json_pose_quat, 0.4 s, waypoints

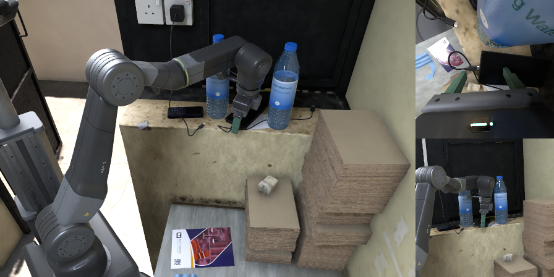R 98 582 396, -19 2 -98, -46 88 11, 85. Camera 680 -18 1013, -60 48 -64, 63 78 -1
{"arm": {"position": [0.098, 0.582, 0.396], "rotation": [0.088, 0.240, -0.966, -0.034], "gripper": 0.085}}

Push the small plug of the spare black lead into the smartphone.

{"arm": {"position": [0.097, 0.580, 0.381], "rotation": [0.091, 0.225, -0.970, -0.032]}}
